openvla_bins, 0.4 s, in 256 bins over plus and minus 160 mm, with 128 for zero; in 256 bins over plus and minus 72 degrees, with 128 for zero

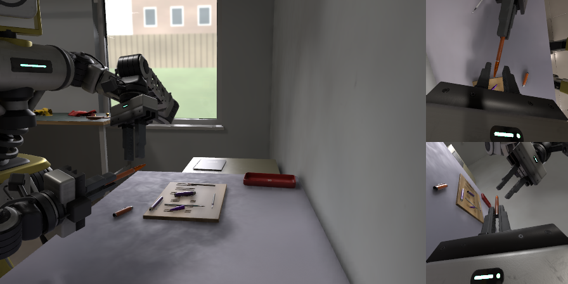R -209 79 629, 51 -26 82, 15 -91 -38, 8. L -175 27 697, 7 97 -24, -81 20 55, 26. Base. Camera 334, 0 -98 -19

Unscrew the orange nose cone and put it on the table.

128 128 128 128 128 128 0 130 135 128 128 128 128 60 128 128 128
